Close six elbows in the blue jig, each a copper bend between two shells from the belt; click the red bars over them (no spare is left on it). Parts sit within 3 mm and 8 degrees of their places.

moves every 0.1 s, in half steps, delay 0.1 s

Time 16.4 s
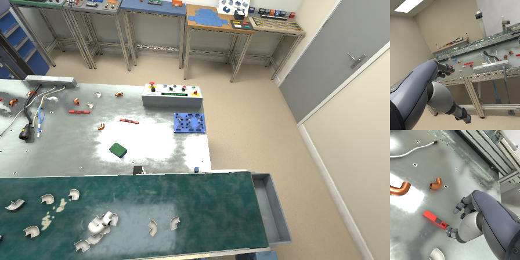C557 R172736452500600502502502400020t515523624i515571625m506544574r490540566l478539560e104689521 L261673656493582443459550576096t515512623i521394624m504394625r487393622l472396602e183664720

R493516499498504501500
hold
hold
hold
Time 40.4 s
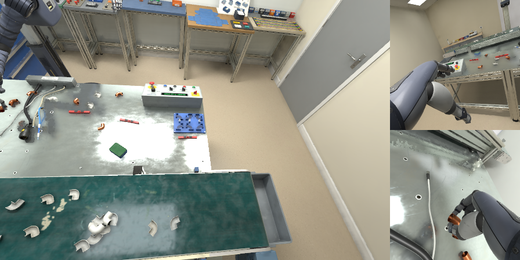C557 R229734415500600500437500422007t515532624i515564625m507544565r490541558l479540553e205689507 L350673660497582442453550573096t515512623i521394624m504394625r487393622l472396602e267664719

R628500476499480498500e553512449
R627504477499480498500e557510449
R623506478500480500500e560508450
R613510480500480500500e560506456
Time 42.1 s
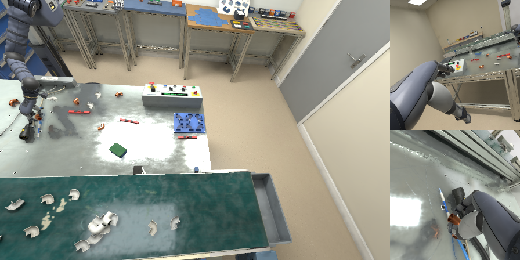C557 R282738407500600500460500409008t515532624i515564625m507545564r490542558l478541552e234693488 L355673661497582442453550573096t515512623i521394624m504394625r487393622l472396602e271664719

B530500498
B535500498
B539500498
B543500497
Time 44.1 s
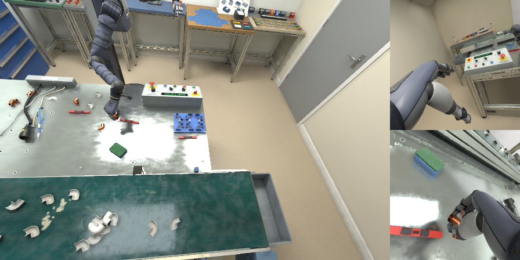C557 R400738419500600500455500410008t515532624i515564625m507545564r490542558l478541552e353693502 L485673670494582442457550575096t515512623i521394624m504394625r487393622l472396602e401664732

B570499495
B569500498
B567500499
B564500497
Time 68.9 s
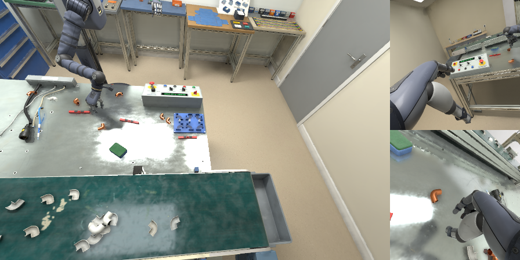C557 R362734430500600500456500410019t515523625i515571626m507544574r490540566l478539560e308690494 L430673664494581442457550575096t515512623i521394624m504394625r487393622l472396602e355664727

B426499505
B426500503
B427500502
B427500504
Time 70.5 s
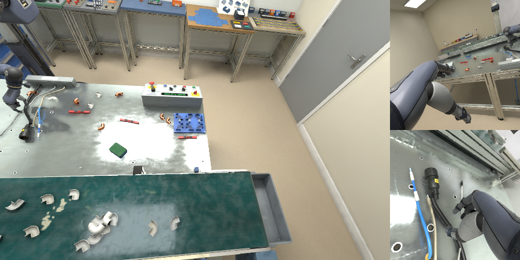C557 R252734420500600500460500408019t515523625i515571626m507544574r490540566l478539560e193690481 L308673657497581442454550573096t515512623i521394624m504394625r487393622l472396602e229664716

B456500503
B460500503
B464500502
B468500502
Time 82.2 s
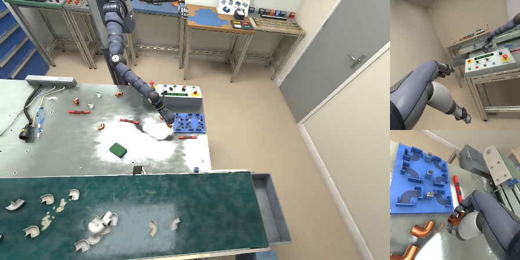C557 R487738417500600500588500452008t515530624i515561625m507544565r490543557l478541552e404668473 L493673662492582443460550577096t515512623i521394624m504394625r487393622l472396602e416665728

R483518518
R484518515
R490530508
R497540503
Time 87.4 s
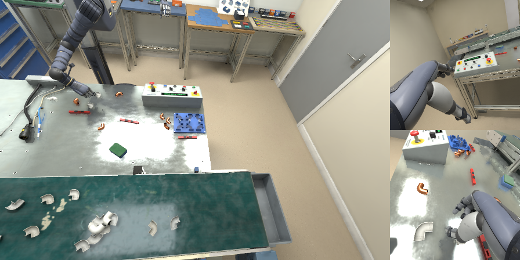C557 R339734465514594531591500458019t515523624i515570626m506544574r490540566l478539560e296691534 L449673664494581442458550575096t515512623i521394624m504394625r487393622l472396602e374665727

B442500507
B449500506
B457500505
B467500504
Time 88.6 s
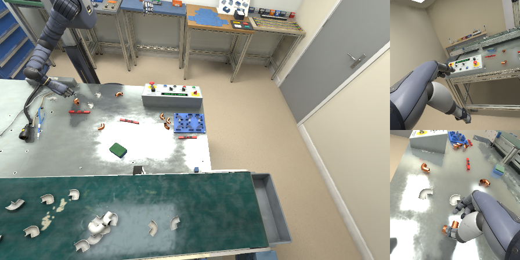C557 R310734462514594531592500461019t515523624i515570626m506544574r490540566l478539560e262691530 L415673664495581442456550574096t515512623i521394624m504394625r487393622l472396602e335665725

hold
R500514504
R497528510500498500500
R499538507
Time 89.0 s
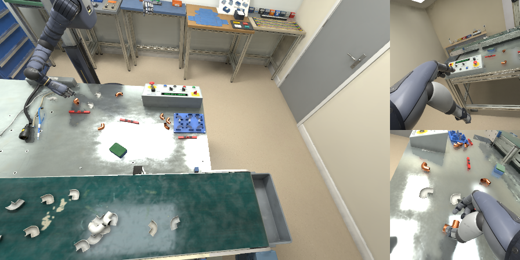C557 R309736463513594531592500461019t515523624i515570626m506544574r490540566l478539560e262691531 L415673664495581442456550575096t515512623i521394624m504394625r487393622l472396602e335665725

R500546500
R500548500
R500546500
R500536500
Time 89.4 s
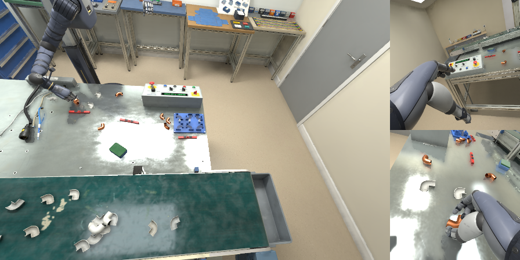C557 R309746464513594532592500461019t515523624i515570626m506544574r490540566l478539560e264693531 L415673664495582442456550575096t515512623i521394624m504394625r487393622l472396602e335665725

R500524500
R500514500
R500508500t500504500i500495500
R500506500t500510500i500494500
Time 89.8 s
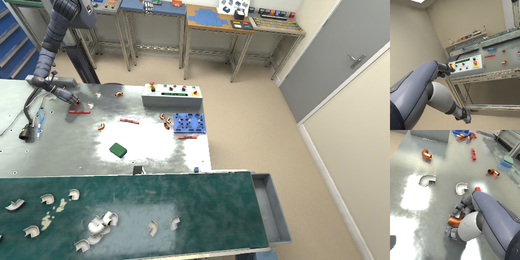C557 R309751464513594532592500461019t515523624i516570626m506544574r490540566l478539560e266695531 L415673664495581442456550575096t515512623i521394624m504394625r487393622l472396602e335665725

Rt500505500i500493500
Rt500504500i500494500
Rt500501500i500497499
Rt501506498i501494498m500500498r500500498l501500498
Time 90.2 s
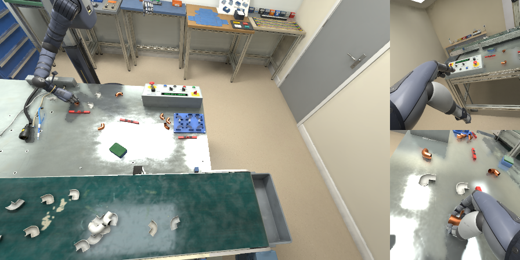C557 R309751464513594532592500461010t515529625i515563626m506544574r490540566l478539560e266695531 L415673664495581442456550575096t515512623i521394624m504394625r487393622l472396602e335665725

Rt501508498i501493498m500500497r500500497
Rt501509498i501493498m500500497r500500497l501500497
R501496497t500508498m500500497r500500497
R504476494500498500500m500500497r500500497l500500498
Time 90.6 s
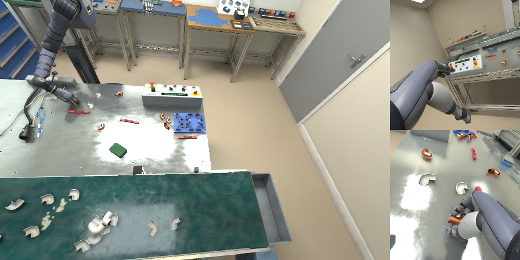C557 R309751464513594532592500461008t515530624i516563626m507544571r490540563l479539557e266695531 L415673664495582442456550575096t515512623i521394624m504394625r487393622l472396602e335665725

R511450489501494502500t500507498m500500497r500500497l500500498
R535432469500482504500
R562426445500470504500m500500497r500501497l500501498
R580432431500464506500
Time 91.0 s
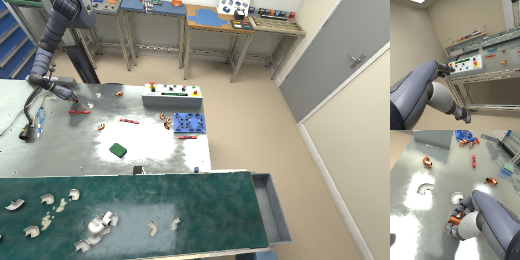C557 R315740459508594532596501471008t515530624i516562625m507544568r490540560l479539555e265692525 L415673664495581442456550574096t515512623i521394624m504394625r487393622l472396602e335665725

R589440425499464507500m500500497l500501498
R593446426499464507500
R596450427499464507500t501508498r499501499l500501499
R598456428498468505500
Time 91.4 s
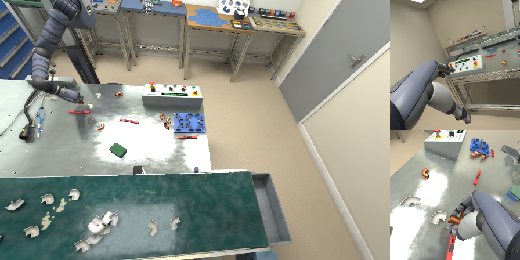C557 R334727442494594532600507498008t515530624i516563625m507544565r490541558l478541553e275685497 L415673663495582442456550575096t515512623i521394624m504394625r487393622l472396602e335665725

R601460429498470505500
R605464434498472505500
R608468441497478503500
R594476456499486503500
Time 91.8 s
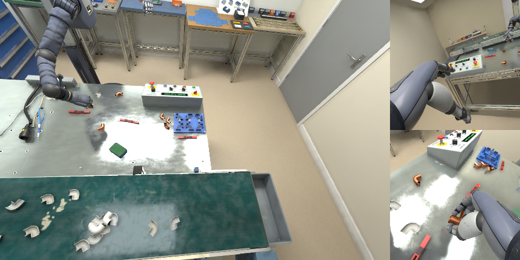C557 R356719427483594530597511521008t515530624i516563625m507544565r490542557l478541552e298673474 L415673663495582442456550575096t515512623i521394624m504394625r487393622l472396602e335665725

R577486471498492501500
R571492478497494499500
R560494482
R548496489
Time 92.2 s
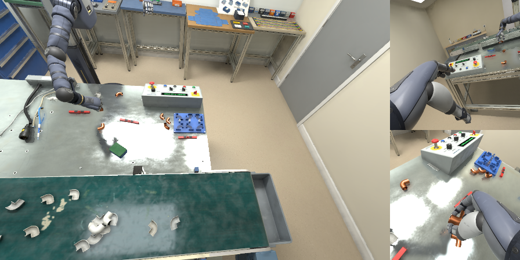C557 R374716421480594528595512527008t515530624i516563625m507544565r490542557l478541552e321662465 L415673664495582442456550575096t515512623i521394624m504394625r487393622l472396602e335665725

R540500497498502501500
R538500498498504501500
R539502500499504498500
R539502500
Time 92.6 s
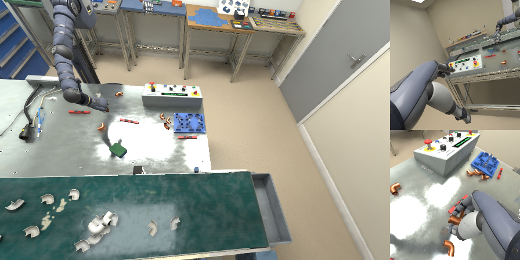C557 R383716420480594528596512526008t515530624i516563625m507544565r490542557l478541552e333658465 L415673664495582442456550575096t515512623i521394624m504394625r487393622l472396602e335665725

R542502502500504500500
R549504515499508498500
R555512530499510498500
R554514537499512498500
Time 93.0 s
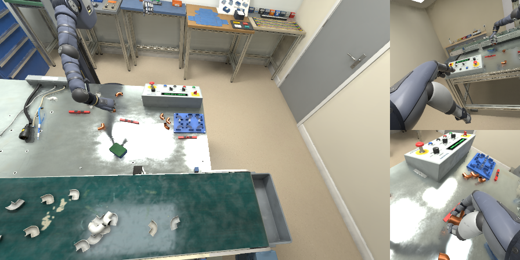C557 R393717422482594528597512522008t515530624i516563625m507544565r490542557l478541552e340657467 L415673664495582442456550575096t515512623i521394624m504394625r487393622l472396602e335665725

R565518545500518496500
R581528558500526496500
R596538561500534494500
R602546554501540491500
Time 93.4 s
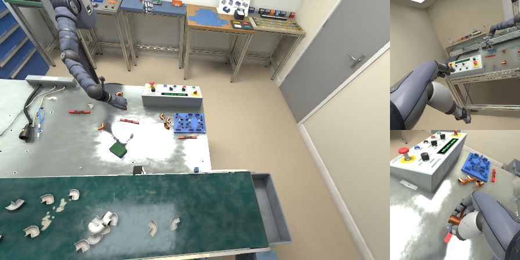C557 R409722434489595531599510505008t515530624i516563625m507544565r490542557l478541552e337668470 L415673664495582442456550575096t515512623i521394624m504394625r487393622l472396602e335665725

R602554545501546491500
R602562539501548491500
R591564534501546491500
R577564531499542492500
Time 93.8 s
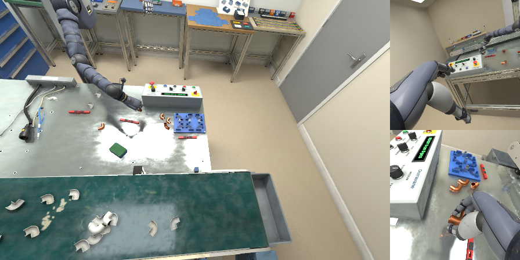C557 R432735443506594533596504472008t515530624i516563625m507544565r490542557l478541552e342679479 L415673664495582442456550575096t515512623i521394624m504394625r487393622l472396602e335665725

R557554524500532494500
R536538515499520496500
R518520508499512496500t502507498r500501500
R505508502
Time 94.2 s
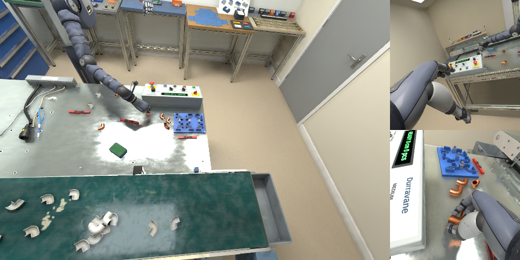C557 R444745448516594531588501453008t515530624i516563625m507544565r490542557l478541552e349685486 L415673664495582442456550575096t515512623i521394624m504394625r487393622l472396602e335665725

hold
hold
R500500500
R499506503
R496514506
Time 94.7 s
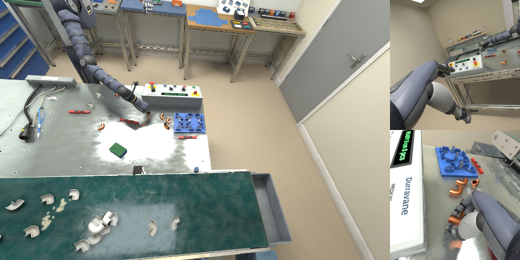C557 R444745448517594530587500451008t516530624i516563625m507544565r490542557l478541552e349685487 L415673664495582442456550575096t515512623i521394624m504394625r487393622l472396602e335665725

R494518507
R497520503
R498518501
R500512500
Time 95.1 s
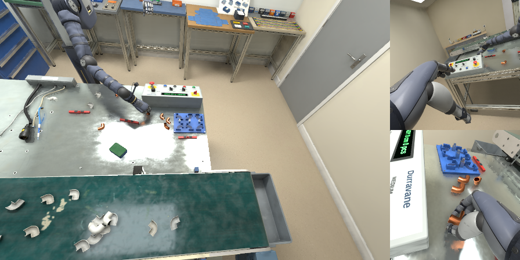C557 R443749449517594530587500452008t516530624i516563625m507544565r490542557l478541552e349686488 L415673664495582442456550575096t515512623i521394624m504394625r487393622l472396602e335665725

R502506499t500504499i500496499
R500504500t499500500i500499500
Rt500499500i500502500
Rt500497500i500503500
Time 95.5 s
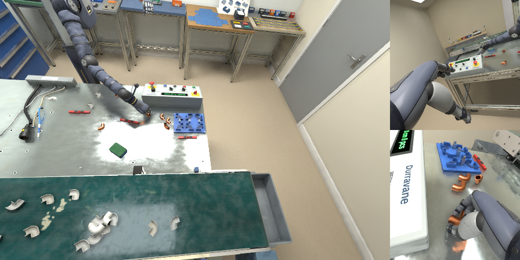C557 R444751449517594530587500452009t516530624i515563626m507544565r490542557l478541552e351686489 L415673664495582442456550575096t515512623i521394624m504394625r487393622l472396602e335665725

R497486499t501500500i500501500
R496464500499502503500t500499500i500501500e471496482
R475450497497508503500t500495500i500506500m500500502r500500502l501498502e439502473
R442450495495516504500r500500504l500499504
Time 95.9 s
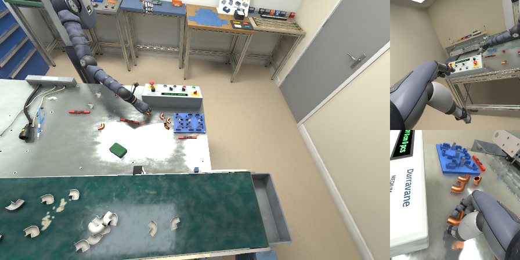C557 R443747449517594529587500451012t516528624i516565626m507544565r490542557l478541552e348686487 L415673664495581442456550575096t515512623i521394624m504394625r487393622l472396602e335665725

R413456494495522504500m500499507r500498506
R396472492493526505500m500499507r500499503l500500503
R383486489493528505500m499500506r500500502
R379496488494528507500t499499500r500500502l500500502e391514518
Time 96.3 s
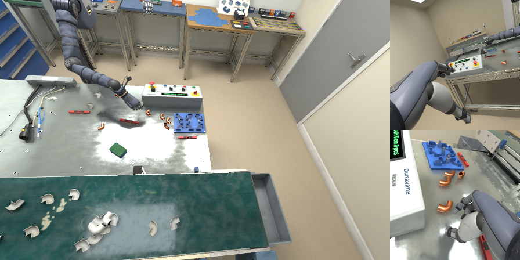C557 R426738447518596522578500438019t516523624i515571626m507543571r490541563l478540556e324688482 L415673664495581442456550575096t515512623i521394624m504394625r487393622l472396602e335665725

R379500488495528509500r500499503
R378502487493528509500m500500501r500500502l501500501
R378502487493528509500r500500501
R378502487495528509500l501499501
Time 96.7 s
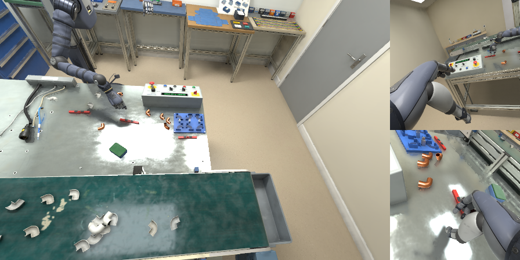C557 R399737444517598513563499422020t515522624i516572626m506543574r490541566l478540558e301691487 L415673664495581442456550574096t515512623i521394624m504394625r487393622l472396602e335665725

R378502487496528510500
R378502487496528510500
R378502487497530510500
R378502487497530510500
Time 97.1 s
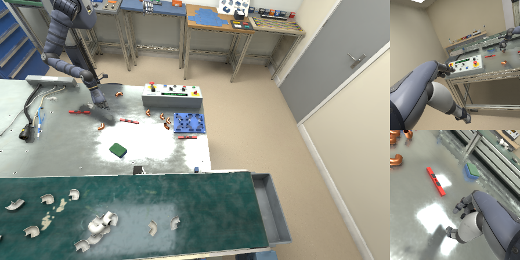C557 R372737441513599505545499411020t515522624i516572626m506543574r490541566l479539559e283691497 L415673664495581442456550575096t515512623i521394624m504394625r487393622l472396602e335665725

R378502487496528512500e440486544
R378504487498528512500e445482540
R385508488497526510500e454486542
R399514489497524510500e464490540
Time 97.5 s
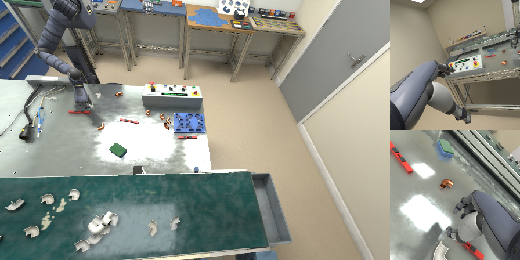C557 R345737438506600501524500403020t515522624i516572626m506543574r490541566l479539559e270689508 L415673664495581442456550575096t515512623i521394624m504394625r487393622l472396602e335665725

R416516491499520509500
R443514493500514506500
R468510496501508504500
R487506499501504502500
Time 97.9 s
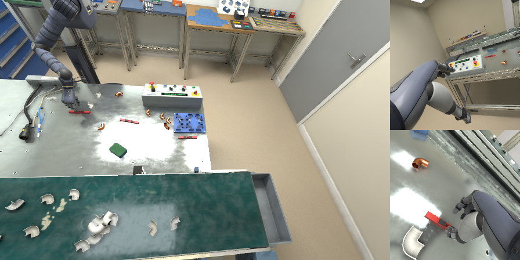C557 R326740436500600500509500400020t515522624i516572626m506543574r490541566l479539559e264687515 L415673664495581442456550575096t515512623i521394624m504394625r487393622l472396602e335665725

hold
R500500500
hold
R500502500
R499508503
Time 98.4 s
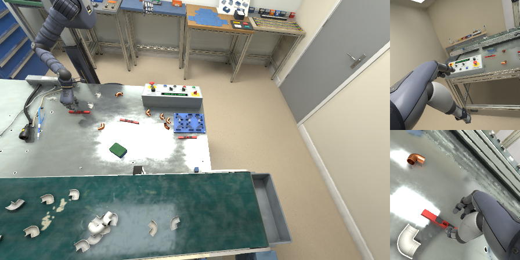C557 R324741436500600500508500400020t515522624i516572626m506543574r490541566l479539559e263687515 L415673664495581442456550575096t515512623i521394624m504394625r487393622l472396602e335665725

R496518506
R498532505
R501540502
R500534500
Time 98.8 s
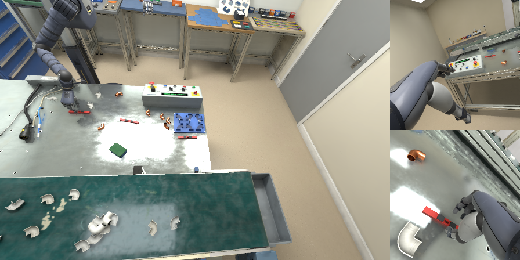C557 R324745437499600500508500400020t515522624i516572626m506543574r490541566l479539559e264688517 L415673664495581442456550575096t515512623i521394624m504394625r487393622l472396602e335665725

R500522500
R500514500
R500508500t500504500i499494499
R500504500
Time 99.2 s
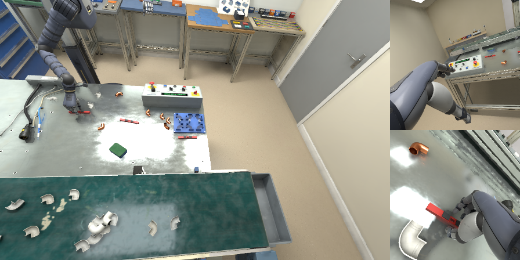C557 R324751436500600500508500400020t515522624i516572626m506543574r490541566l479539559e266690518 L415673664495582442456550575096t515512623i521394624m504394625r487393622l472396602e335665725

R500502500t500504500i500495500
Rt500504500i500496500
Ri500496500
Rt500503500i500495500
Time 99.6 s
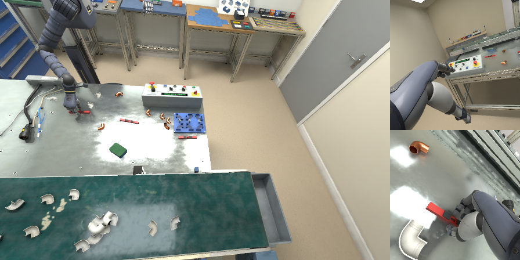C557 R324751436500600500508500400012t515527624i515566625m506543574r490541566l479539559e266691518 L415673664495582442456550575096t515512623i521394624m504394625r487393622l472396602e335665725

Rt500504500i500496500
Ri501496500
R500494500t500504500i501495500
R499474498t500501500i500499500
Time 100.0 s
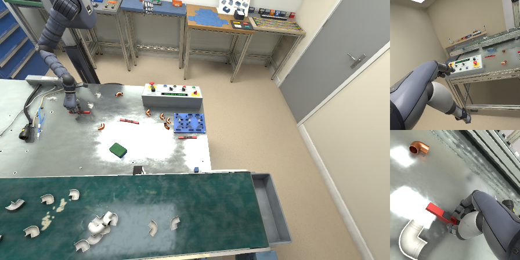C557 R324751436500600500508500400006t515531624i516561625m506543574r490541566l479539559e266691518 L415673664495581442456550575096t515512623i521394624m504394625r487393622l472396602e335665725

R500448489t500505498i500495498m500500498r500500499l500500499
R502424467t501505498m500500497r500500497l500500497
R505422442t501507498i501494498m500500497e498466441
R507460426m500500497r500500497l501501497e513476436
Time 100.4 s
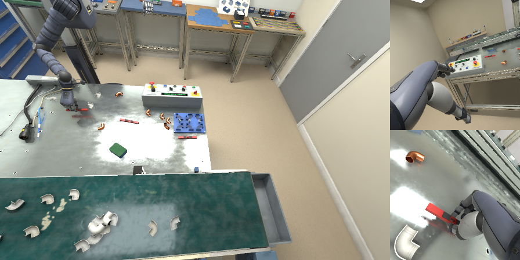C557 R324741433500600500508500400005t515532624i516559625m506544573r490541565l478539558e264687514 L415673664495581442456550574096t515512623i521394624m504394625r487393622l472396602e335665725

R505498422m500500497r500500497e525488445
R505512442m500500497l500501498e524496462
R503510469e514500481
R500504489m500500497r500501498l500500499e507502495
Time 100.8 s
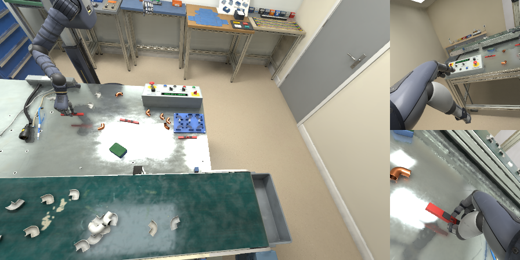C557 R325737418500600501508501400004t515532624i516559625m506544569r490541561l479540555e269683502 L415673663495582442456550575096t515512623i521394624m504394625r487393622l472396602e335665725

R499500498497500499500e501502502
R500500500
hold
hold
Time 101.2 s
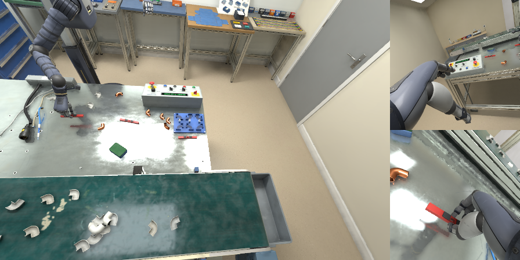C557 R325738417500600500508500400005t515532624i516559625m506544566r490541559l478540554e269684501 L415673664495581442456550574096t515512623i521394624m504394625r487393622l472396602e335665725

B504500500
B511500500
B518500499
B525500499
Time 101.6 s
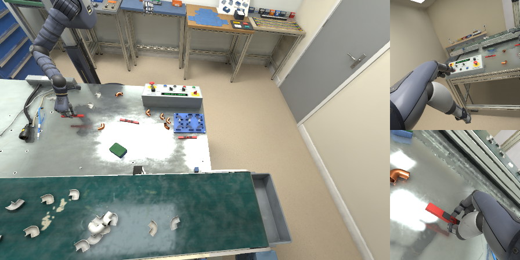C557 R327738417500600500508500400004t515532624i516559625m506544566r490541559l478540554e271684501 L416673664495582442456550575096t515512623i521394624m504394625r487393622l472396602e337665725

B532500498
B537500498
B543500498
B548500498
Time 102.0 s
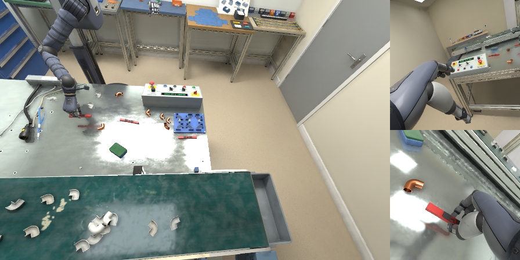C557 R340738418500600500507500400004t515532624i516559625m506544566r490541559l478540554e284684503 L431673664495582442456550575096t515512623i521394624m504394625r487393622l472396602e351665726

B553500497
B557500497
B561500497
B565500497
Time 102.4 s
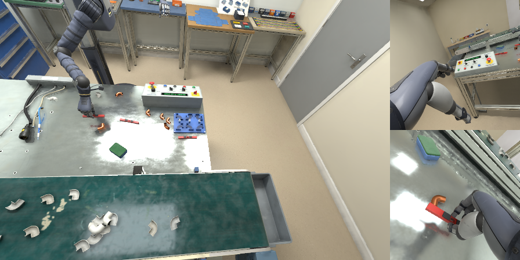C557 R362738420500600500506500400004t515532624i516559625m506544566r490541559l478540554e307684505 L454673666494582442457550575096t515512623i521394624m504394625r487393622l472396602e375665728

B568500496
B569500496
B570500496
B571500496
